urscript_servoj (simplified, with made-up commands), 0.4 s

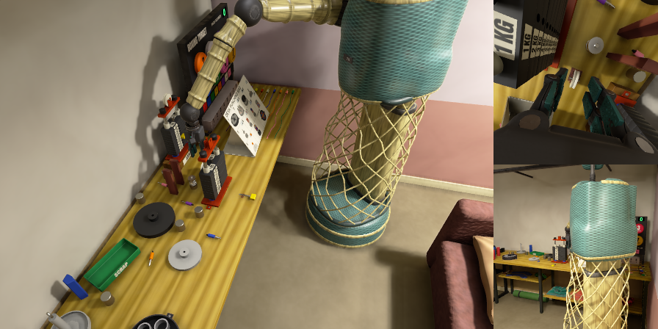R joints 106 -1 9 65 -11 -42 142, 921 -136 174, 0 1 -100, 77 -64 0, 39. Torso joints 836. Base. Camera 1154 1056 1194, -27 -67 -69, -90 43 -7
servoj([1.8445, -0.0220, 0.1497, 1.1268, -0.1985, -0.7291, 2.4758])
rq_move(166)
set_torso([0.836])
set_base([0.000, 0.000, 0.0000])

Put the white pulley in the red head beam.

servoj([1.7709, 0.0004, 0.1311, 1.1223, -0.2135, -0.6632, 2.5115])
set_base([0.000, 0.000, -0.0003])
